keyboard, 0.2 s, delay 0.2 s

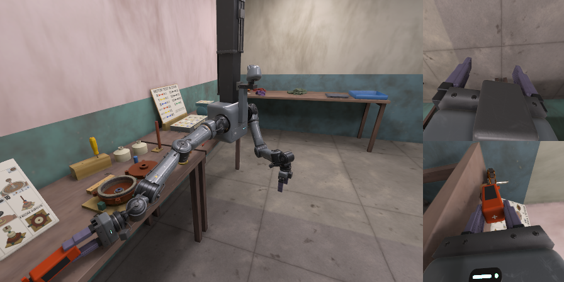R -431 512 415, -70 10 -71, -4 -99 -10, 43. L 446 771 1074, 0 100 0, -60 0 -80, 94. Base. Camera 1374, -1 38 93, 100 3 0

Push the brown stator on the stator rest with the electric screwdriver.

R> x10
